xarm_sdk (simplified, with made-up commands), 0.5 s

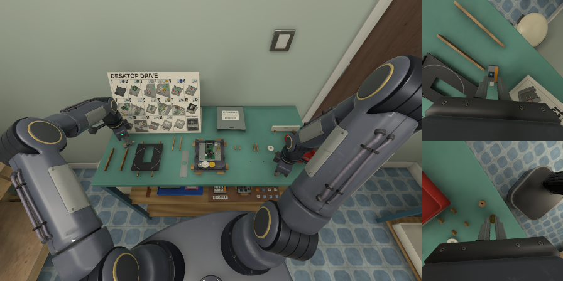R 282 -387 34, -1 0 -100, -71 70 1, 10. L 621 253 39, 0 1 -100, 94 34 0, 19. Base. Head -15 54. Camera 44 -19 723, 56 -15 -81, -26 -97 0
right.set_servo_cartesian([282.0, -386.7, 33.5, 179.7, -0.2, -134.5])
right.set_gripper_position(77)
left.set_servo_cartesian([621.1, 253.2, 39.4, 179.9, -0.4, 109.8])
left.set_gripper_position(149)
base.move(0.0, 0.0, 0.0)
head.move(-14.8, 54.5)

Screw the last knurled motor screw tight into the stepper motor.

right.set_servo_cartesian([299.7, -362.9, 72.4, 179.9, -0.1, -119.2])
right.set_gripper_position(1)
left.set_servo_cartesian([620.9, 253.3, 39.5, 179.9, -0.3, 109.8])
